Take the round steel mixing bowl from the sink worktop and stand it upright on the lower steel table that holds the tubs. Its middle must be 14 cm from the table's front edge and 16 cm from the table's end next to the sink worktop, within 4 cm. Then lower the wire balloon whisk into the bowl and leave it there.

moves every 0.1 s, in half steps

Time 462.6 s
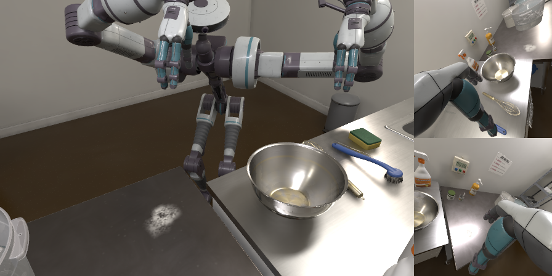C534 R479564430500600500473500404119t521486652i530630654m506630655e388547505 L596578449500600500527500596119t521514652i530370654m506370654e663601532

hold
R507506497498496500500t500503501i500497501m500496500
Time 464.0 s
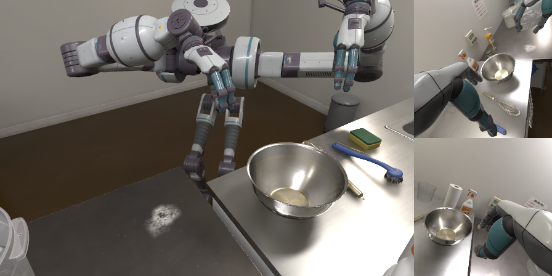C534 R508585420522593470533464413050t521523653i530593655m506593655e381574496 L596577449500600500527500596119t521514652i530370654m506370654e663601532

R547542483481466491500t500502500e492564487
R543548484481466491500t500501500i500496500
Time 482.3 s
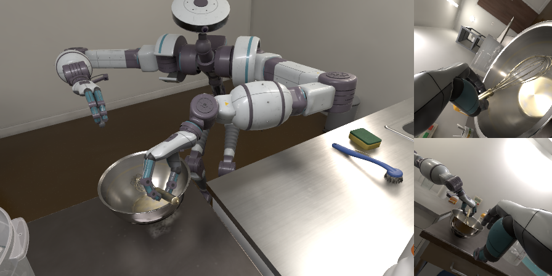C534 R404614456531578446539437432069t521513653i530603655m506603654e326606603 L465628381495581442577540549014t522458651i530424653m506421653e599595455

hold
hold
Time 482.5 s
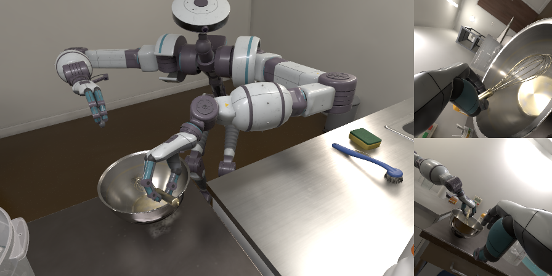C534 R404614456531578446539437432069t521513653i530603655m506603654e326606603 L465628381495581442577540549014t522457651i530424653m506421653e599595455

Lt502485496i500512497m500505499
Lt501495499i500504499m500502500
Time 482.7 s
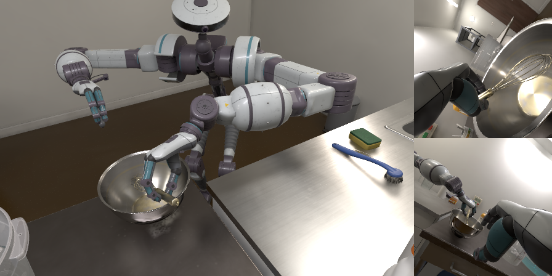C534 R404614456531578446539437432069t521513653i530603655m506603654e326606603 L465628381495581442577540549014t522457652i530424654m506421654e599595455

Lt500501500i500499500m500499500
hold
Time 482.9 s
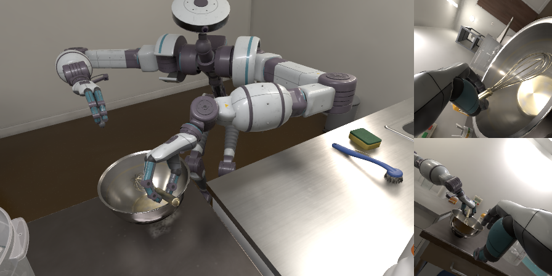C534 R404614456531578446539437432069t521513653i530603655m506603654e326606603 L465629380495581442577540549015t522458652i530424653m506421654e599596455

Lt500502500i500498500m500498500
Li500498500m500498500
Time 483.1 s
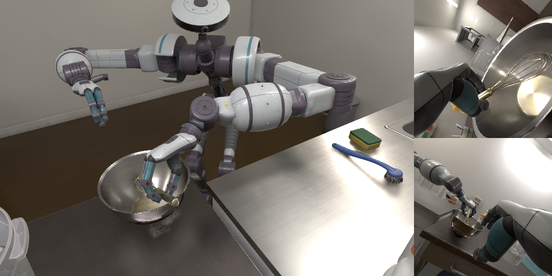C534 R404614456531578446539437432069t521513653i530603655m506603654e326606603 L465629381495581442577540549017t522459652i530423654m506420653e599596455

Lt500502500i500497500m500498500
Li500498500
L500496502t500503500
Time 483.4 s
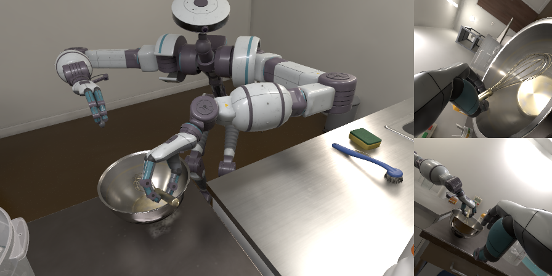C534 R404614456531578446539437432069t521513653i530603655m506603654e326606603 L465629381495581442577540549020t522460652i530420654m506419653e599595455

L501480506t500508501i500495501m500496501e500498500
Re497498504 L502458512t500512501i500490501m500492501
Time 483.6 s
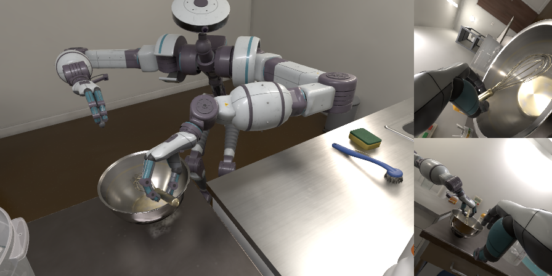C534 R404614456531578446539437432069t521513653i530603655m506603654e326606603 L465627381495581442577540549023t522463652i530420654m506418654e599595455

L503438521502500502500t499514502i500487501m500489501
L506422527503500505500t499514501i500487500m500488500
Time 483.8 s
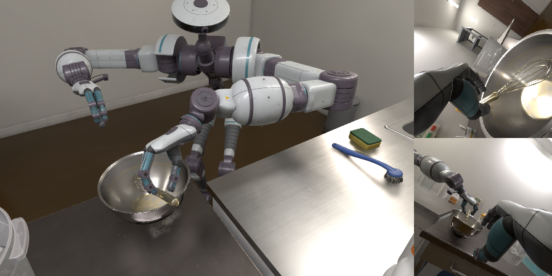C534 R404614455531578446539437432069t521513653i530603655m506603654e326606603 L465621383494581442577541549039t522471653i530411655m506411654e600592456

L520426541507500507500t500513500i500488500m500488500e524470518
L536432554509500507500t500512500i500490500m500489500e543480527
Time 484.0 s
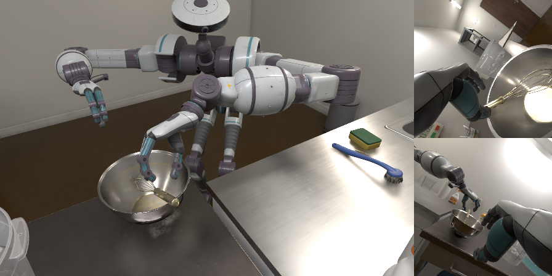C534 R404614456531578446539437432069t521513653i530603655m506603654e326606603 L467613387492582444576541550055t521479653i530404655m506404654e602588458

L553448564511500508500
L560456570511500508500
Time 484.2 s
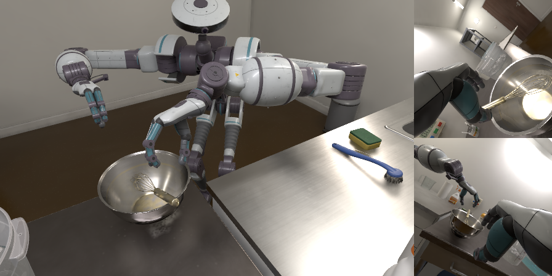C534 R404614456531578446539437432069t521513653i530603655m506603654e326606603 L472607394490584446575542552067t521486653i530398655m506398655e608587462

L562460572509500509500e570494547
L556464569509500507500i500499500e560498543
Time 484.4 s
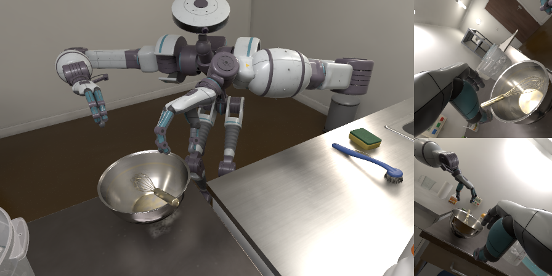C534 R404614456531578446539437432069t521513653i530603655m506603654e326606603 L478603402487585449573543553069t521487653i530398655m506397655e616586467

L545476551507500505500
L532484533506500503500
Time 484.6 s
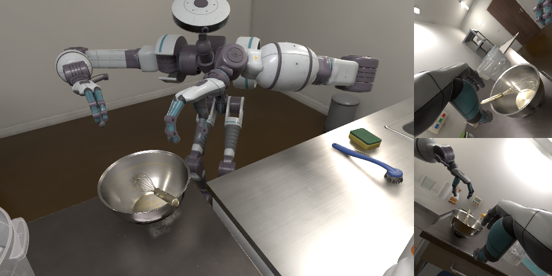C534 R404614456531578446539437432069t521513653i530603655m506603654e326606603 L483600408485586451572544554070t521487653i530397655m506397655e621586471

L516494516
hold
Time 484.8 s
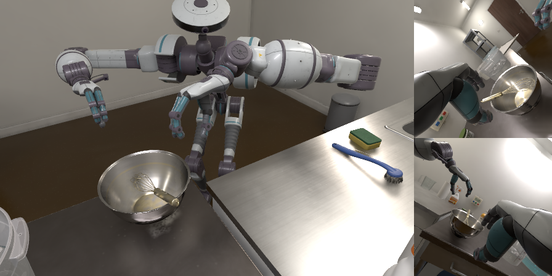C534 R404614456531578446539437432069t521513653i530603655m506603654e326606603 L485599410484586451572544554070t521488653i530397655m506397655e623585472

hold
hold
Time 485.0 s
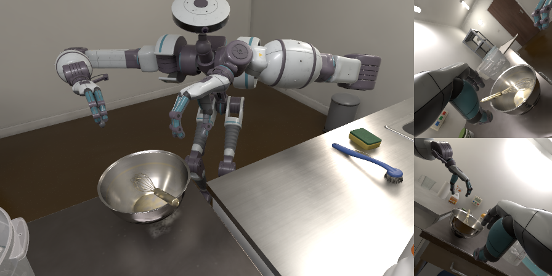C534 R404614456531578446539437432069t521513653i530603655m506603654e326606603 L485599410485586452572543554070t521488653i530397655m506397655e623585473

hold
hold
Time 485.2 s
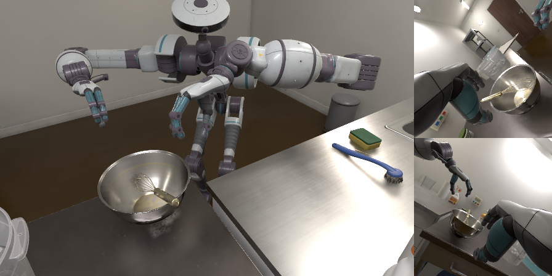C534 R404614456531578446539437432069t521513653i530603655m506603654e326606603 L485599410485586452572543554070t521488653i530397655m506397655e623585472

hold
hold
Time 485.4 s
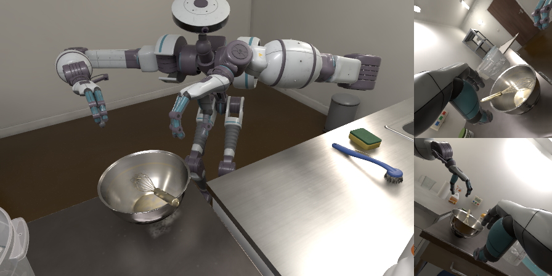C534 R404614456531578446539437432069t521513653i530603655m506603654e326606603 L485599410485586452572543554070t521488653i530397655m506397655e623585472

hold
hold
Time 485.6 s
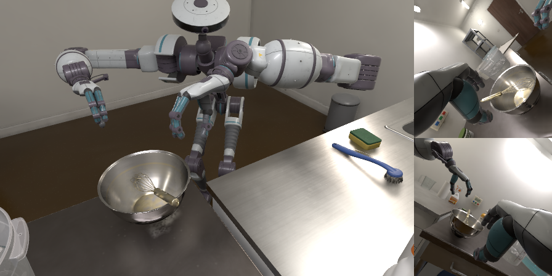C534 R404614456531578446539437432069t521513653i530603655m506603654e326606603 L485599410485586452572543554070t521488653i530397655m506397655e623585472

hold
hold
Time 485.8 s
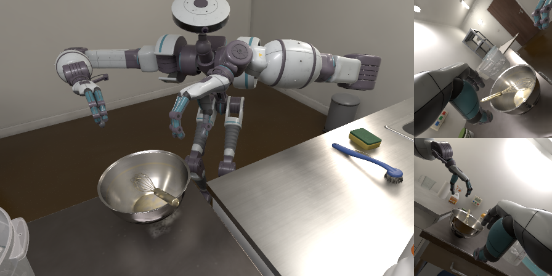C534 R404614456531578446539437432069t521513653i530603655m506603654e326606603 L485599410485586452572543554070t521488653i530397655m506397655e623585472

done
